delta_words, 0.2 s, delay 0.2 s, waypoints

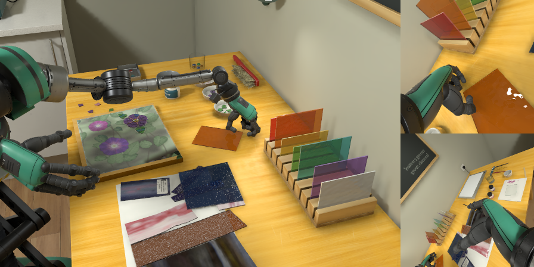R -238 473 620, 72 30 62, 57 24 -78, 96, tips 15 -12 123, 21 106 124, 4 106 125, -13 107 122, -28 104 102. L 124 814 1161, -10 99 2, -94 -10 33, 22, tips 17 -21 106, 17 -72 108, 6 -44 74, -10 -40 66, -21 -39 59. Camera 816, -1 57 82, 100 2 0

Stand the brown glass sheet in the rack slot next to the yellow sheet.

R right 0 L left 4 down 10 open 1t500500500i500500500m500500501r500499499l500500501
